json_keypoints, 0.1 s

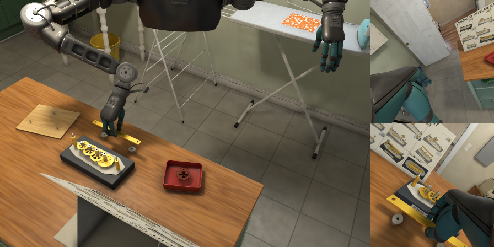R 452 -214 72, 6 -3 -100, 88 -47 6, 13, tips 15 32 124, 23 60 126, 6 60 125, -10 43 56. L 381 467 377, 0 0 -100, -100 0 0, 96, tips 15 12 123, 21 -106 124, 4 -106 125, -13 -107 122. Base. Camera 1291 45 906, -73 0 -68, -3 100 3
{"right": {"points": [445.7, -211.1, 191.8, 437.8, -206.7, 71.0, 466.9, -222.3, 73.1], "thumb": [15.3, 32.0, 124.3], "index": [23.3, 60.0, 125.6], "middle": [5.8, 60.1, 125.5], "ring": [-9.8, 43.0, 55.7]}, "left": {"points": [381.3, 467.2, 497.4, 323.3, 467.2, 377.4, 439.3, 467.2, 377.4], "thumb": [15.0, 12.0, 123.1], "index": [21.1, -105.6, 124.2], "middle": [4.0, -106.2, 125.3], "ring": [-12.6, -106.9, 121.5]}, "base": [0.0, 0.0, 0.000]}

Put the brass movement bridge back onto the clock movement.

{"right": {"points": [460.7, -219.0, 227.7, 458.4, -217.6, 107.3, 476.3, -227.3, 108.6], "thumb": [17.1, 48.0, 118.9], "index": [21.9, 51.1, 122.7], "middle": [5.9, 53.1, 122.4], "ring": [-9.8, 43.1, 55.7]}, "left": {"points": [381.3, 467.0, 497.4, 323.4, 467.1, 377.4, 439.4, 467.1, 377.4]}, "base": [-0.1, -0.2, 0.000]}
